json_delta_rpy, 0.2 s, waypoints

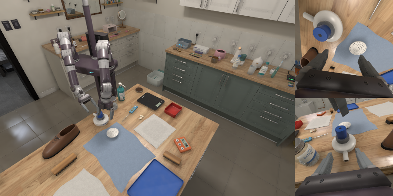R 449 225 79, 36 79 -50, 91 -41 0, 70. L 538 400 142, 26 -6 -96, 10 99 -3, 94. Base. Camera 1187 881 960, -74 -19 -65, -28 96 3

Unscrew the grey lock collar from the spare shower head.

{"left": {"position": {"x": -8.5, "y": -14.3, "z": -1.1}, "rotation": {"roll": 6.1, "pitch": 3.0, "yaw": -25.9}}, "base": {"forward": 0.2, "left": 0.0, "turn_left": 0.0}}
